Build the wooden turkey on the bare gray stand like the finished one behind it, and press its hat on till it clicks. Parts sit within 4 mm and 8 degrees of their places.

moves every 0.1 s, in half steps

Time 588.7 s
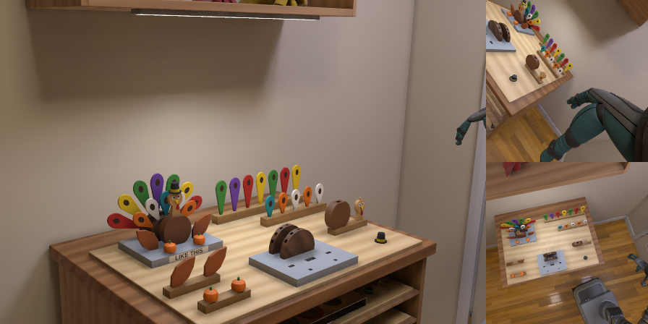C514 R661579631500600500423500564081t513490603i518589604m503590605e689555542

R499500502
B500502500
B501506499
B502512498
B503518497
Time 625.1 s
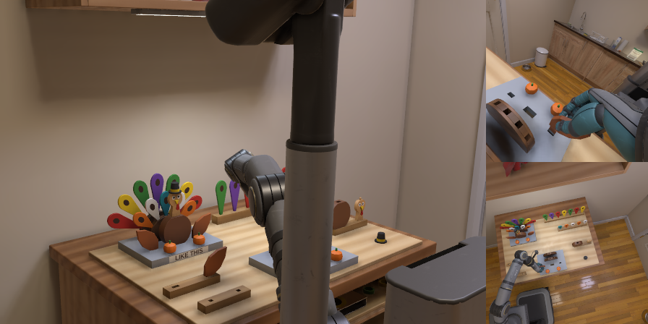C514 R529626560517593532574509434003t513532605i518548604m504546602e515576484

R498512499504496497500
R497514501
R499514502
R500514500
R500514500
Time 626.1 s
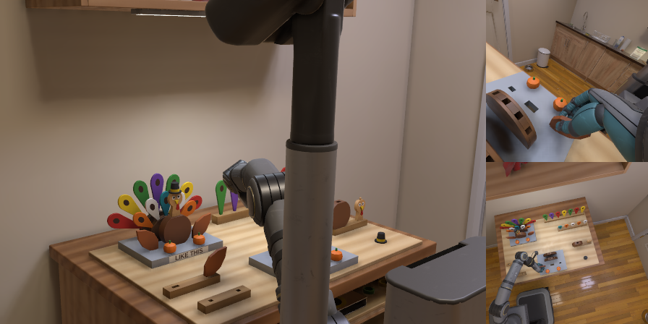C514 R528631560518593533575509435003t513532605i518548604m504546602e514576484

hold
Rt501514496i499494498m500494497
Rt500505499i500498499m500498499
Rt500499500i500501500m500501500
Ri500501500
Rt500499499i500502500m500502500
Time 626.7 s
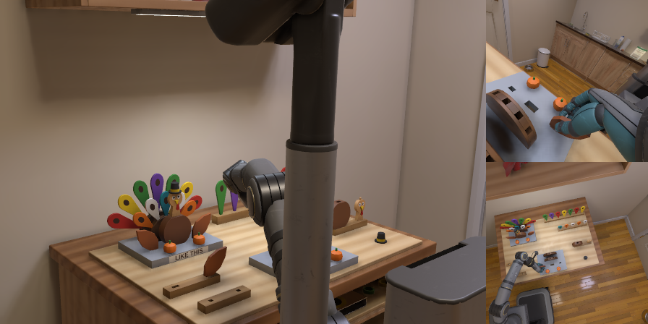C514 R528631560518593533576509435006t513530606i518549604m504547602e514576484

R500498500t500498499i500502500m500502500
R501484498t500493500i500506501m500507501
R499466497t500490499i500509501m500510502
R498446495500498500500t500493499m500508502
R495434493500490500500i500504501m500504502
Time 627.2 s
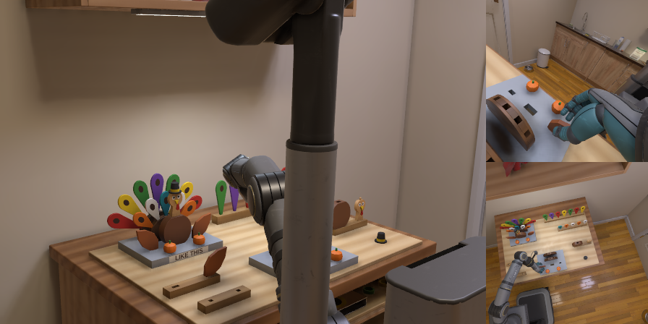C514 R528627560517593533576509435023t513522604i518558605m504557604e514575483

R496426491498462504500t500499500i499500500
R495426488495432504500
R497434489491404504500i500499500
R494442490489392503500
R493450492487386502500
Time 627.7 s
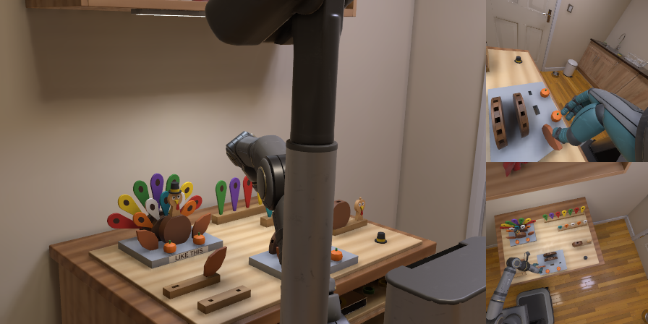C514 R527612558498594533597509479025t513521604i518558605m504558605e519563469

R491454491488386501500
R486458488489384499500
R481460488490384497500
R474464484489384494500
R470472484490384493500
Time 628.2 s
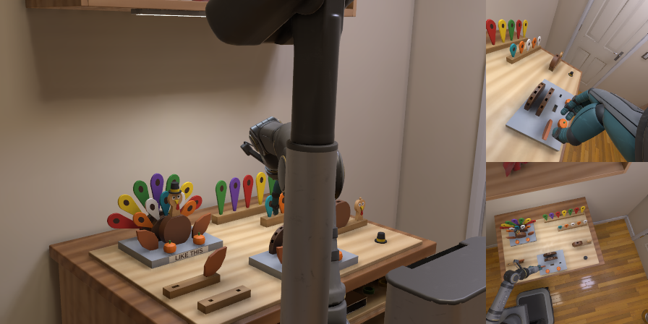C514 R523604555479596516585510552025t513521604i518558605m504558605e526556453

R465482481491384491500
R462492482494384490500
R458502480497384489500
R458510480497384489500
R460518481499384488500
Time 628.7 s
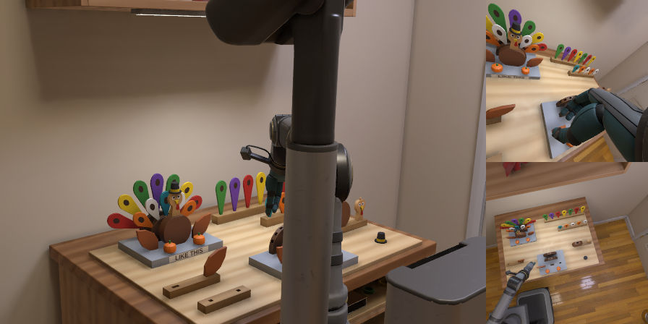C514 R514602549484598491509511599025t513521604i518558605m504558605e527555449

R459524483501384489500
R458530480503388490500
R457536479503396490500
R460536481504422493500
R467534485502450496500
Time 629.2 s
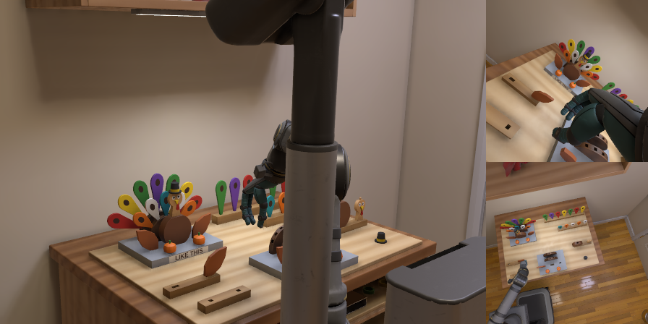C514 R507608545501599486441512580025t513521604i518558605m504558605e528556455

R481522490
R491512495
hold
hold
hold
R500496500
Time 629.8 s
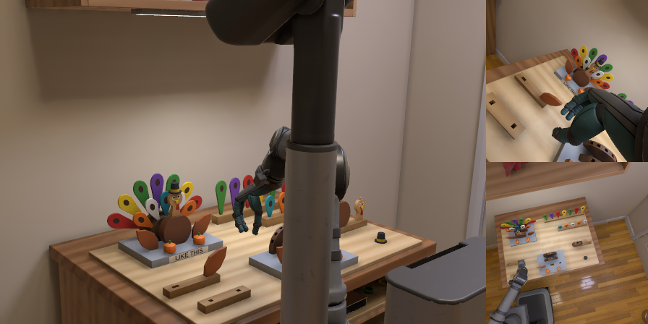C514 R504612543504599487430512570025t513521604i518558605m504558605e527557455

R500484500e505484498
R500468500e505468498
R499450502e503452499
R499438502e500448500
R499436502e500446500
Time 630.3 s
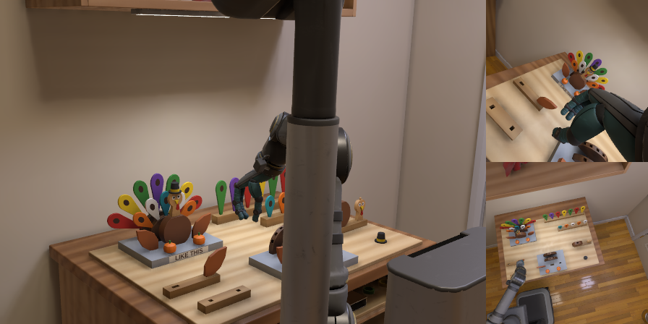C514 R504603543504599487430512570025t513521604i518558605m504558605e528550455

R500440500e501446498
R502446501e501446498
R500450500e500446500
R499448502e500446500
R499448502e500446500
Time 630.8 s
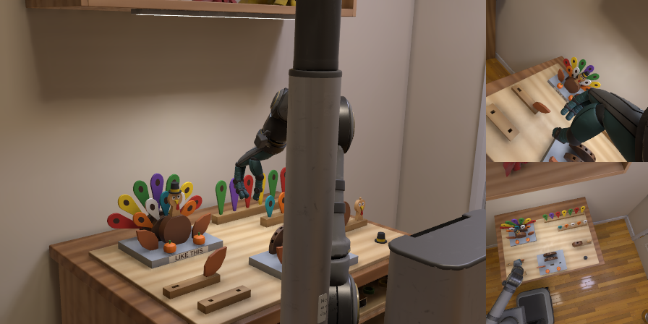C514 R504591543504599487430512570025t513521604i518558605m504558605e528539455

R499452502e500446500
R500468500e500454500
R500484500
hold
hold
hold
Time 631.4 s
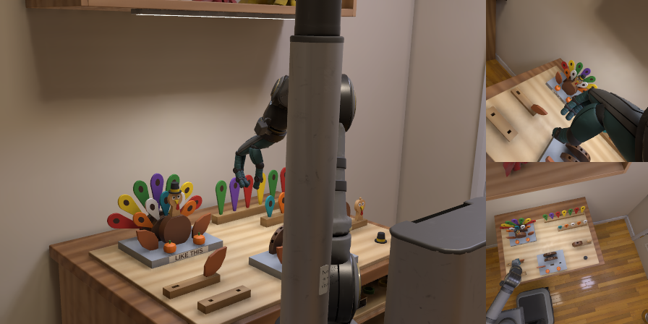C514 R504586543504599487430512570025t513521604i518558605m504558605e528530455

B500499500
B500494500
B500486500
B500477500
B500469501
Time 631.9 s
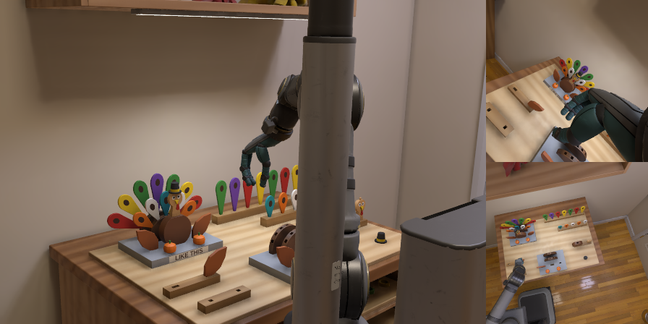C514 R509585547504599487430512570025t513521604i518558605m504558605e532530459

B500462501
B500456501
B500449501
B500443501
B500438501
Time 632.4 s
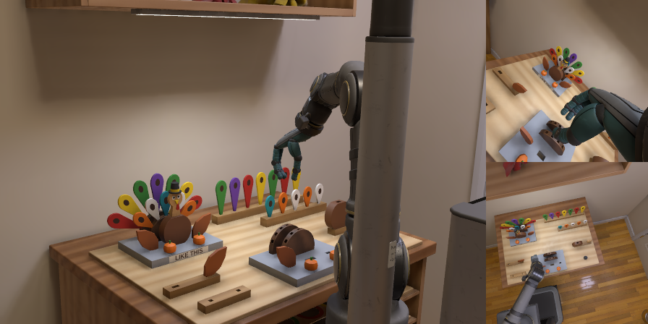C514 R525585562504599487430512570025t513521604i518558605m504558605e551530474

B499435501
B499431501
B500428501
B500426502
B500426502
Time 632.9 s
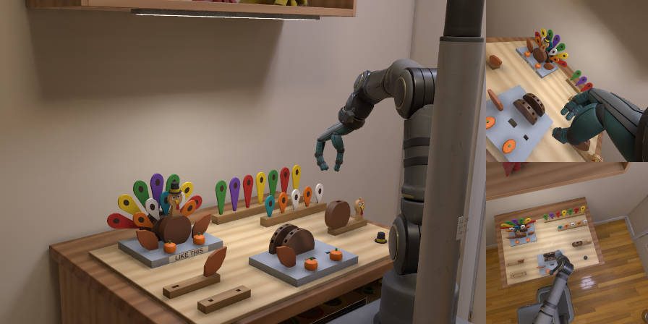C514 R556585587504599487429512570025t513521604i518558605m504558605e578530497

B500426501
B500427501
B500429501
B500432501
B500435501
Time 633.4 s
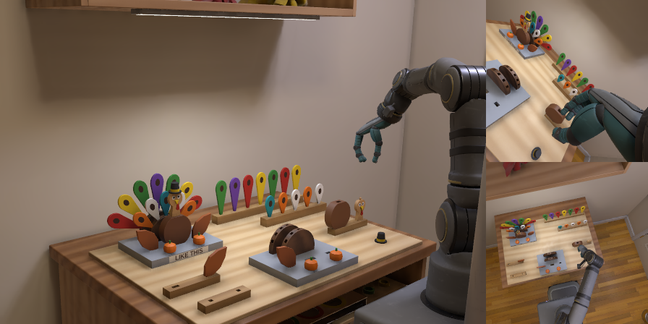C514 R584585611504599487429512570025t513521604i518558605m504558605e607530521

B500439502
B500445501
B500451501
B500458501
B500465501
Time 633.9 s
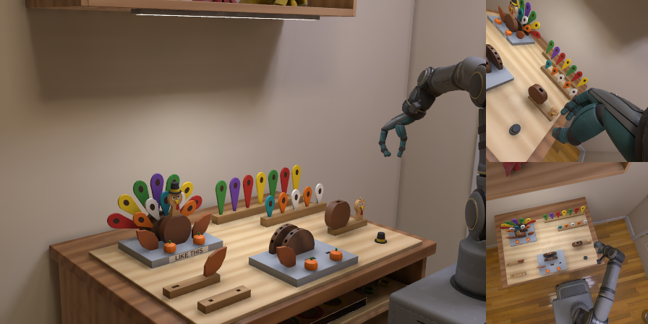C514 R604585628504599487429512569025t513521604i518558605m504558605e628530539

B499472500
B499480500
B500488500
hold
hold
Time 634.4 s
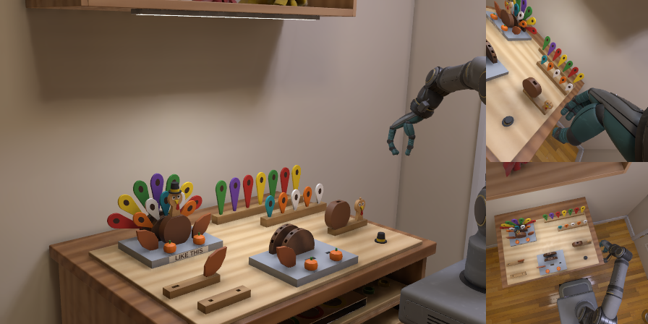C514 R610585633504599487429512569025t513521604i518558605m504558605e635530545

hold
hold
hold
R489488499
R472476492
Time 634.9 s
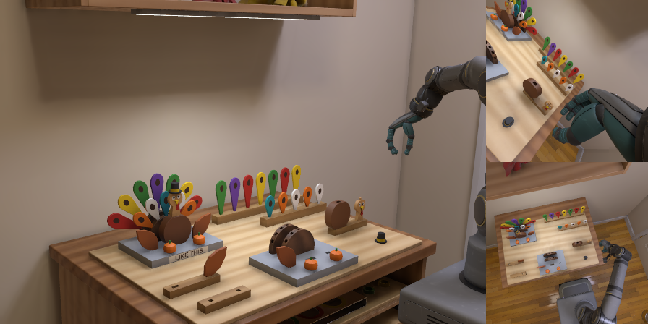C514 R609585632504599487429512569025t513521604i518558605m504558605e635530545

R437472483
R402478471
R372490460
R355500453
R347510447
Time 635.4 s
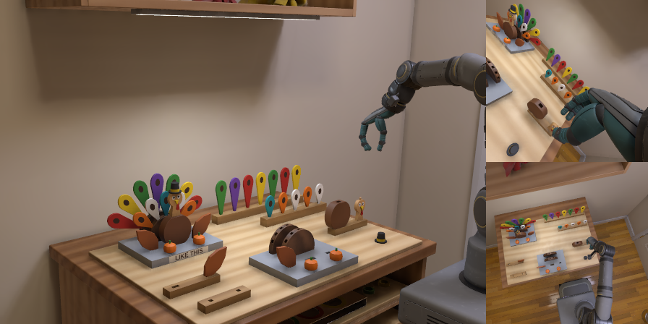C514 R585581625504599487429512569025t513521604i518558605m504558605e632530542

R347518442
R350524437
R354526434
R357530429
R358532426
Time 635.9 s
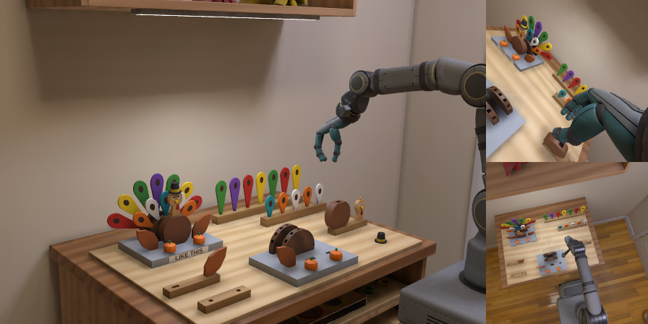C514 R553587611504599487429512569025t513521604i518558605m504558605e626531544

R362534418
R364536415
R369538411
R373542406
R378544402
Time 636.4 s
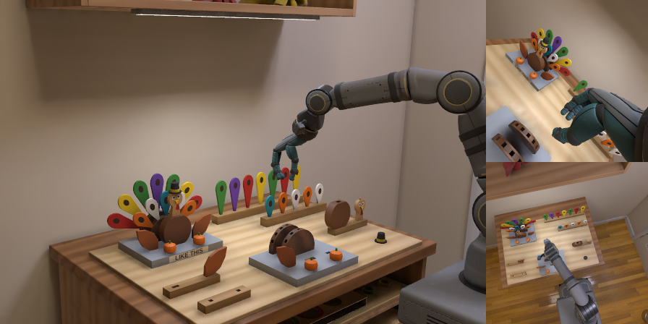C514 R524595592504599487429512569025t513521604i518558605m504558605e614535547

R381546399
R385546397
R389550394
R395554391
R398558388502498501500
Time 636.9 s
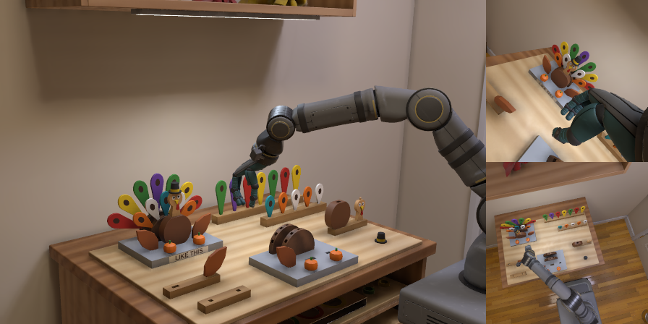C514 R500606569505599487429512569025t513521604i518558605m504558605e597544545

R402562390
R411568394
R429570415
R449572437499500502500
R472568467
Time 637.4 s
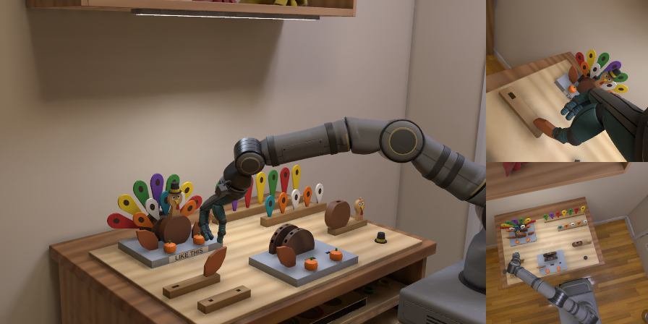C514 R483621550505599488428512569025t513521604i518558605m504558605e581559537

R488566485
R496558498
R500550500
R502532501
hold
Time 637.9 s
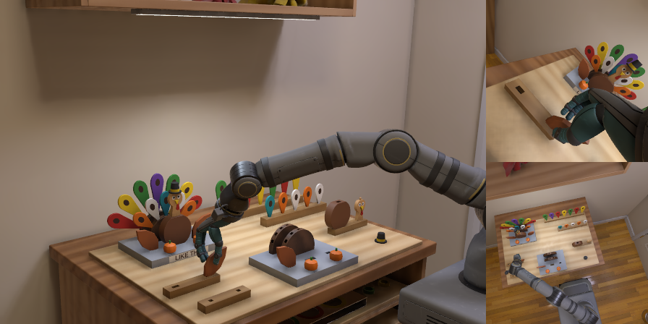C514 R482632548504599488428512569025t513521604i518558605m504558605e578564536

hold
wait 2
Rt499508501i500495501m500495501
Rt500512499i500490497m500490496
Rt500513498i500489497m500490496
Rt502515496i499489496m500490495
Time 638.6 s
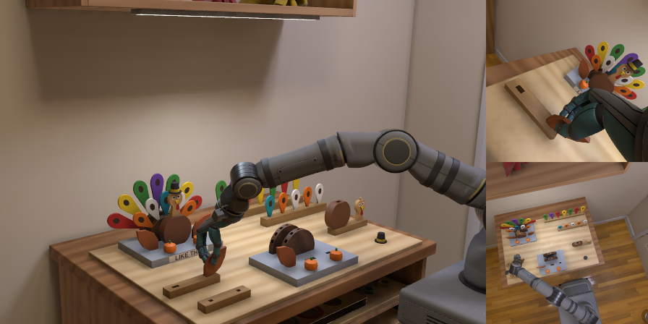C514 R482632549504599488428512569007t513530604i518549603m504549602e578564536

Rt502514497i499492498m500492497
Rt502515496i499491497m500492497
Rt502517494i500491496m501492496
Rt502519493
R501500503
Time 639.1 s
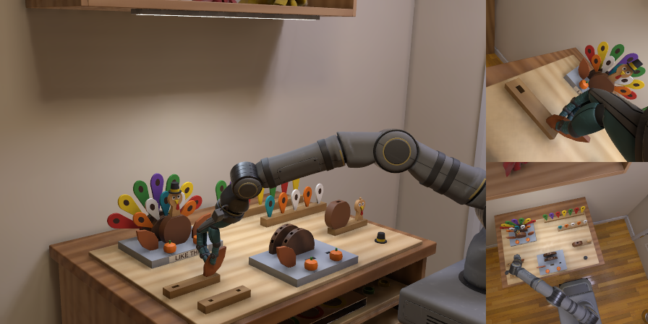C514 R482632548504599488428512569003t514532605i518547603m504546602e578564536

Rt501519493
hold
hold
R501484503
R503468504
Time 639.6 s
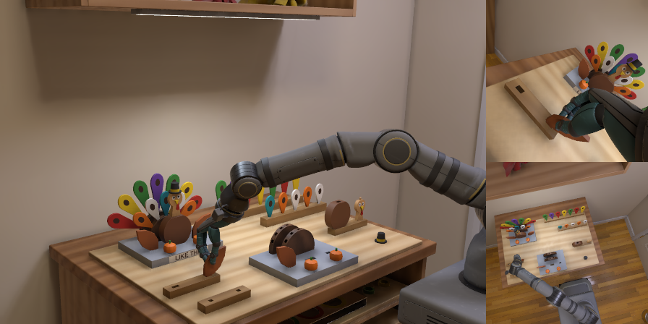C514 R482631549504599487428512569003t514532605i519547603m505546602e578564536

R511446508
R525432513
R553424528
R582420541501500498500e574410523
R610428553
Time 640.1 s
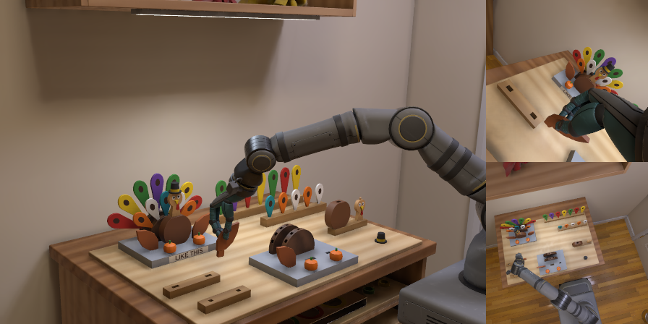C514 R492617554504599488428511569003t514532605i519547603m505546602e586553538

R624438561502500496500
R631452564502500496500
R635462566502500496500
R636474567502500496500
R638484568502500496500
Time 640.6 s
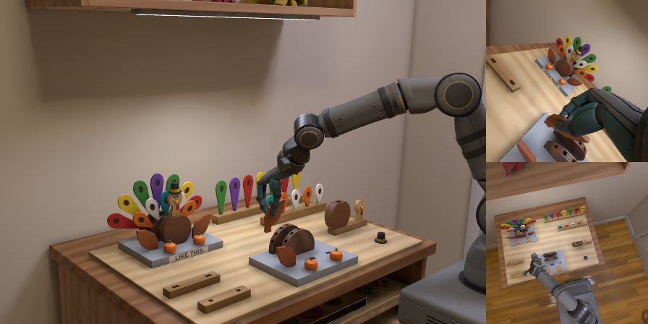C514 R520608567505599490428511569003t514532605i519547603m505546602e609535539

R638496568503500495500
R638510568
R633530565
R622548560502500496500
R598568549
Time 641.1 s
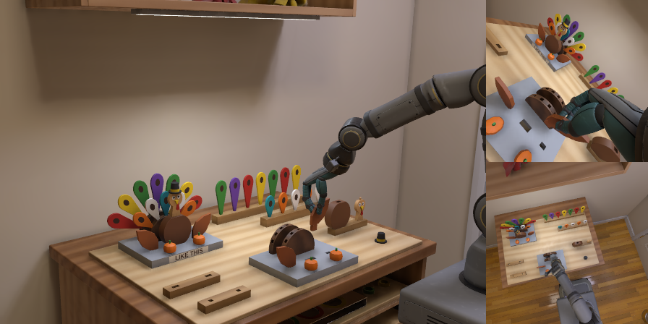C514 R548613581507599491428511569003t514532605i519547603m505546602e625529534

R572578535
R542572522
R521556511499500497500
R507532504
R502516501
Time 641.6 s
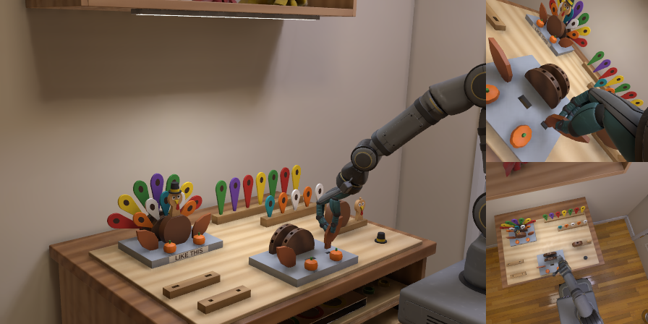C514 R555625584509599491429512569003t514532605i519547603m505546602e625530536

hold
hold
hold
R502502501
R502506501501500498500
R503510499500500496500
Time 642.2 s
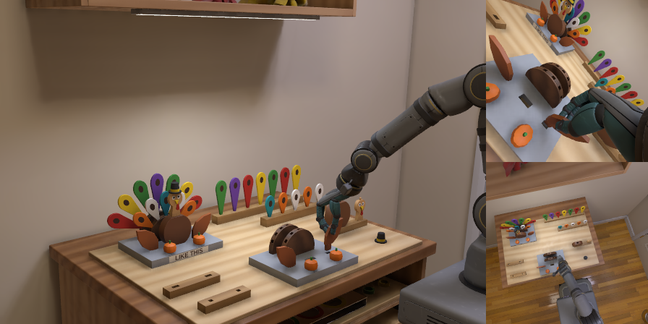C514 R555626584509599491429513569003t514532605i519547603m505546602e624530537

R502512501
R502512501
R502514501
R500514500
R499514502
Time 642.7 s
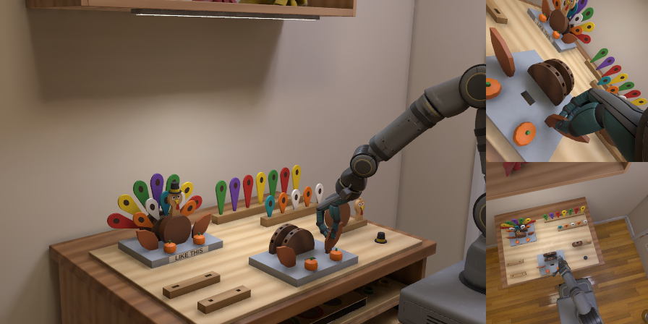C514 R556629584511599491429514569003t514532605i519547603m505546602e623530538

R499512502
R501512503
R501510503
hold
hold
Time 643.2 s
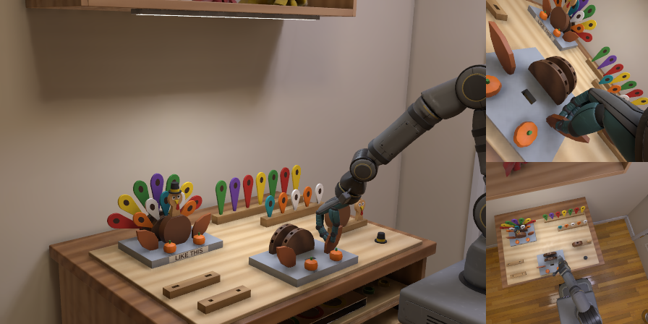C514 R556631584511599491429514569003t514532605i519547603m505546602e621531539

hold
R502500501t502517494i499492497m500493496
Rt501508498i500497499m500497499
Rt500499500i500501500m500501500
hold
Rt500499500i500501500m500502500
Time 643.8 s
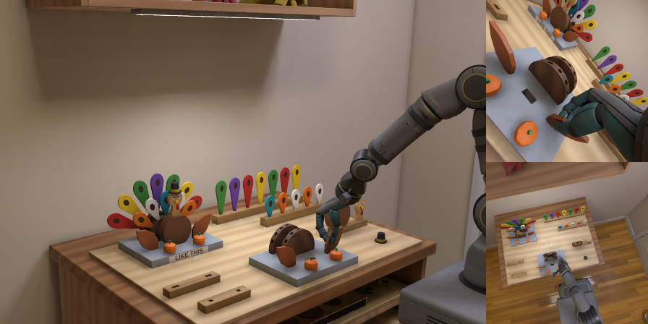C514 R556632584511599491429514569006t514530605i519549604m505548602e621531539

Rt500498500i500502500m500502500
Rt500496499i500504500m500504500
Rt499488499i500512501m500511502
Rt499485499i499516501m499516502
Ri499512501m499512502
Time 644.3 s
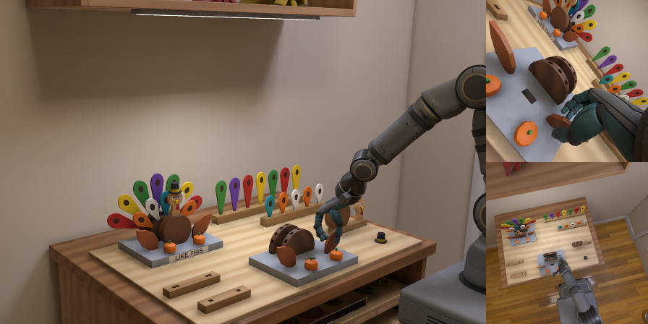C514 R556632584511599491429514569032t513518605i519563605m504561604e621531539

Rt500494500i499505501m499506501
Rt500498500i499500501
hold
Ri500499500
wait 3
R499488502
R499474502
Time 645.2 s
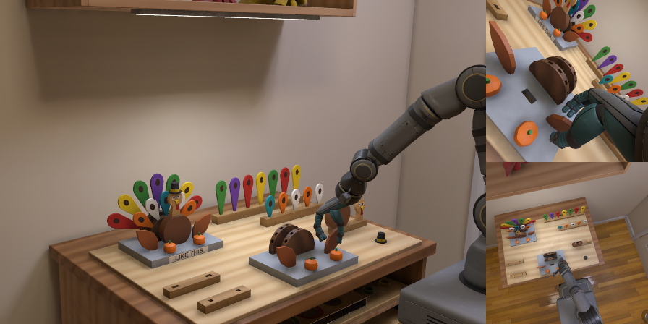C514 R556632584511599491429514569038t513514604i518564605m504565605e621531539

R498454504
R500440504
R501428519500502500500
R507420538501504503500
R516422572503506504500
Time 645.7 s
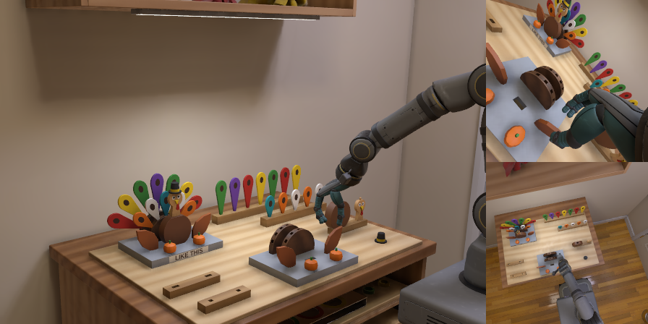C514 R556619586510599491429513570038t513514604i518564605m504565605e626529535

R527430603504508505500
R532446628504508505500
R536464641504510505500
R539486645504510505500
R540508643504510505500
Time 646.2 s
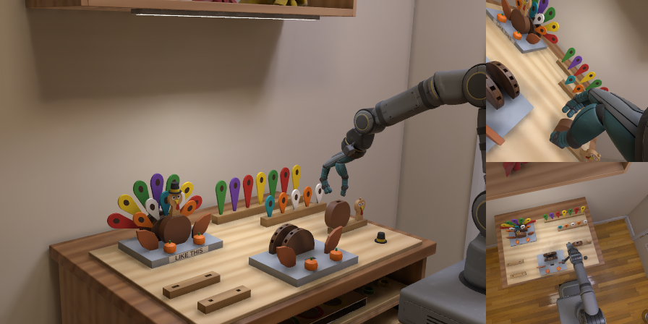C514 R562608612506600493434509574038t513514604i518564605m504565605e625531541

R536532625504510505500
R528550601504508505500
R518562564
R509566534
R504562514
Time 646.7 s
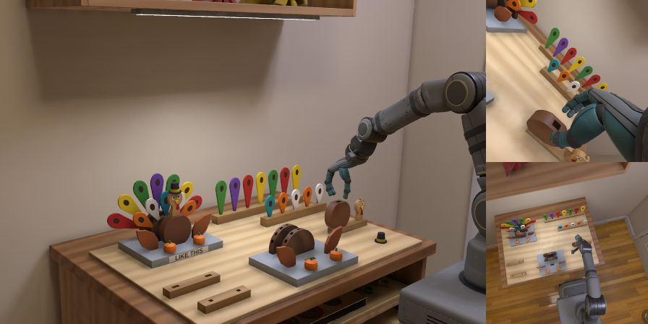C514 R568618632504600495437506578038t513514604i518564605m504565605e621536555

R501552503
R502534501
R500518500
hold
hold
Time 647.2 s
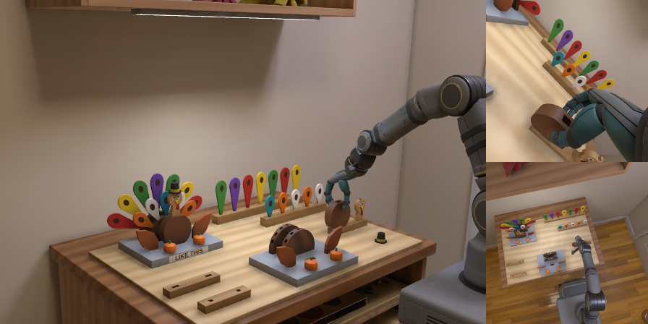C514 R568625632504600496437506578038t513514604i518564605m504565605e620538558

hold
Rt500509500i500491500m500492501
Rt499514500i501492500m499492500
Rt500516499i501488498m500489497
Rt501516498i500488497m500488496
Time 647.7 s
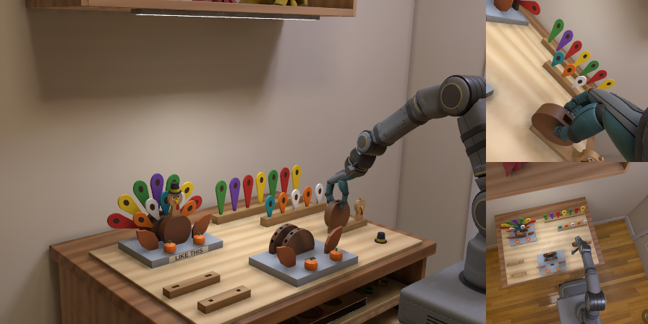C514 R568625632504600496437506578021t512524605i519557605m503557605e620538558

Rt501518496i499487496m501488495
Rt501521494i499487495m500488494
Rt500522494i499487495m500488494
Rt499522494
Rt498522494
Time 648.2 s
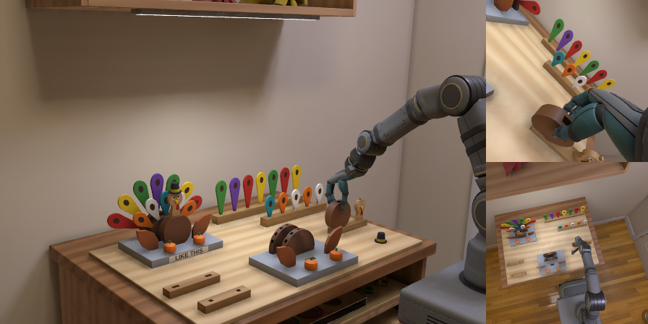C514 R568625632504600495437506578019t511522606i519553604m502553603e620538558

Rt499523494
hold
hold
R502484501
R500468500
R497444494
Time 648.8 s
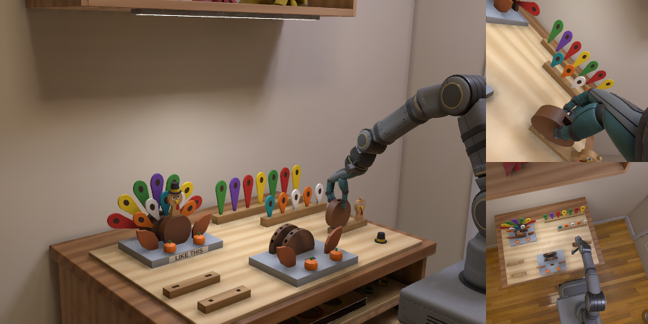C514 R568623632504600495437506578019t510522606i519552604m502553603e621537557

R492428480
R479418450
R467416421
R454424394
R449436378
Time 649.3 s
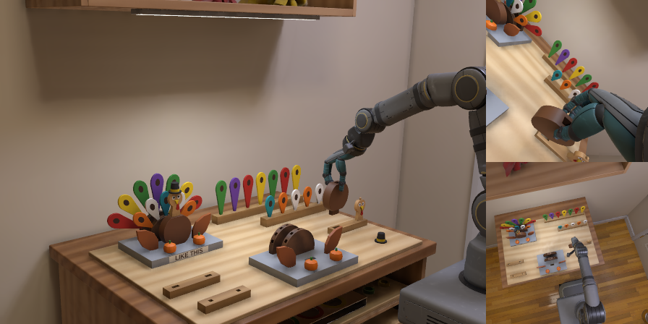C514 R563607620503600496437505578019t509521606i519552604m502553603e623532545

R445452369
R442466366
R442484366
R442500366
R445524372
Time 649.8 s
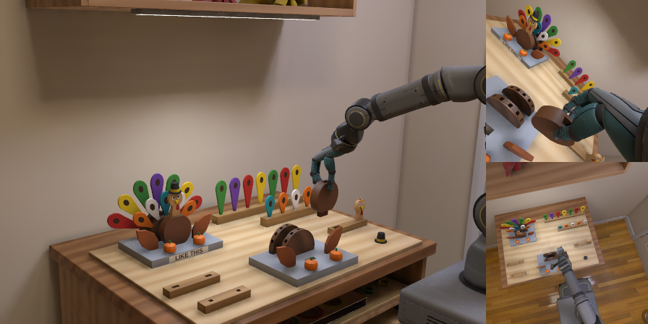C514 R551600595504600496437505578019t509521606i519552604m502553603e628529532

R450546384
R462568410
R473580436
R485574465
R493558483499500502500
